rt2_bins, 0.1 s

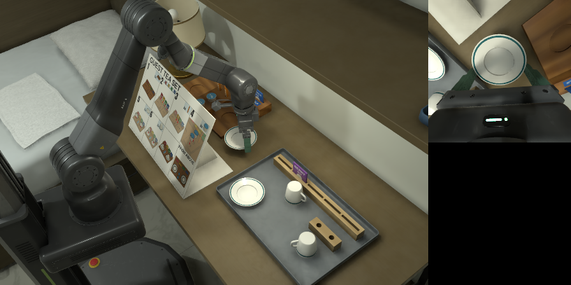R 587 51 60, 0 -1 -100, 32 95 -1, 108. Base. Camera 187 -904 1126, 20 66 -72, 92 -38 -10

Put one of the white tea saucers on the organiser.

0 131 147 128 128 128 128 27 128 128 128
